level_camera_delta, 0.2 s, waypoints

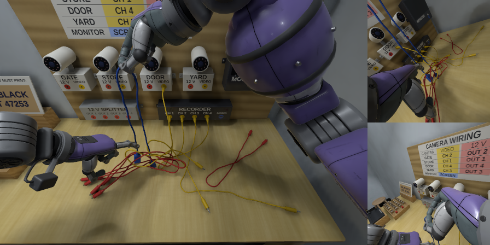R -118 124 282, -63 74 -23, -34 0 94, 0, tips 18 38 107, 19 51 108, 7 45 62, -10 43 56. L -200 377 223, -3 100 -3, -58 -4 -81, 48, tips 17 -27 106, 26 -137 102, 6 -43 74, -10 -40 66. Base. Head 0 43. Camera 515, 0 68 74, 100 0 0

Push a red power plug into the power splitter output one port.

R500500500t501512492i502489492m500500500r500500500 L508512512500500500501t500500501i500498499m500500499r500500499 B500500500
